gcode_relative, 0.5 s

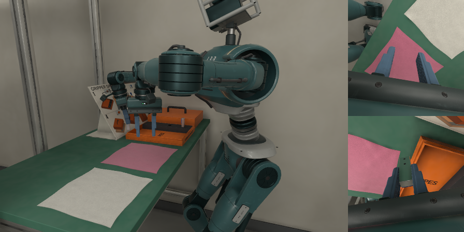R 451 -188 110, -22 -1 -98, 7 -100 -1, 21. L 363 134 150, -1 0 -100, 100 -1 -1, 42. Base. Camera 359 868 389, -12 -96 -24, -99 12 0

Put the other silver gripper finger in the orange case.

T1 G91 G1 X-93.8 Y-66.1 Z2.8 A-0.1 B0.1 C-12.9 S1.5
